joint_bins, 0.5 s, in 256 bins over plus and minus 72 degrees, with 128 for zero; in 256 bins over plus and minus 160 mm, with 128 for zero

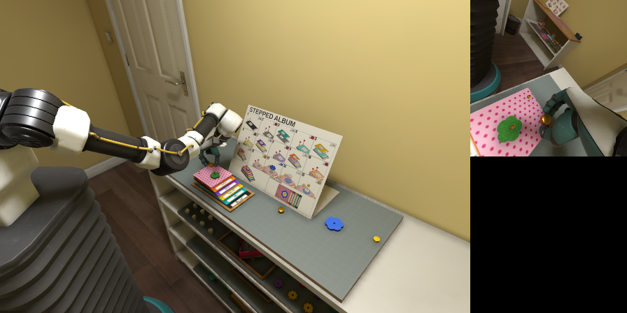R joints 33 33 59 65 -95 -87, 478 -412 885, 0 0 -100, 28 96 0, 25, tips 14 27 124, 24 67 126, 6 67 125, -10 40 66, -22 39 60. Torso joints 440. Base. Camera -468 -675 1558, 82 14 -56, 11 -99 -8

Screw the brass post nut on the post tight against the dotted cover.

139 124 111 120 120 108 66 128 128 128 128 128 128 128 128 128 128 128 128 128 128 128 128 128 128 128
